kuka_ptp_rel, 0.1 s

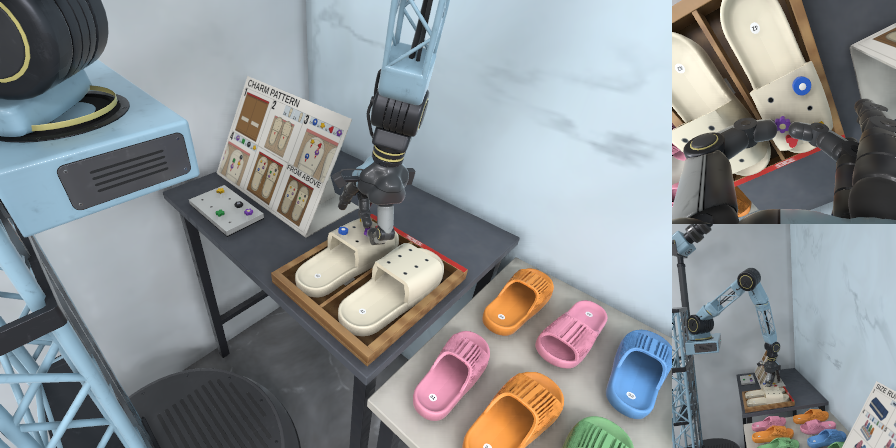R joints 41 53 23 126 126 -18 145, 502 -135 872, -7 11 -99, 44 89 6, 13, tips 0 -21 158, 30 100 174, 0 16 160, -30 100 174. Torso joints 670. Camera -1 -584 1399, 53 59 -61, 75 -67 1

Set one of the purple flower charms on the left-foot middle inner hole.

GRIP(0.0)
SET_middle({middle_x 0.0, middle_y 1.8, middle_z 1.1})
